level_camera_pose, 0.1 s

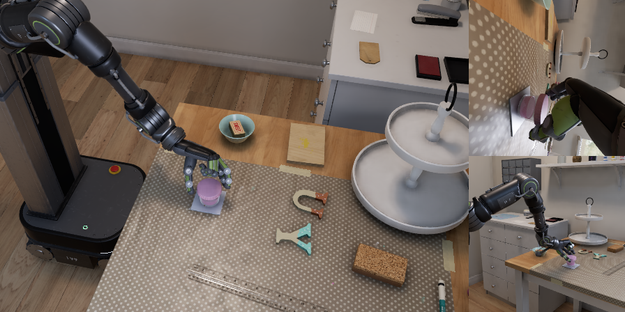R -45 897 732, 17 69 -70, 98 -11 14, 72, tips 16 5 114, 26 92 112, 7 95 115, -12 46 61, -25 44 56. Camera 953, 1 73 68, 100 -2 0
R489724433517569430598489514072t500500500i500500500m500500500r500500500l500500500

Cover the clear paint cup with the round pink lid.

R489722434517569430598489514083t500493500i500509498m500507500r500501501l500500502
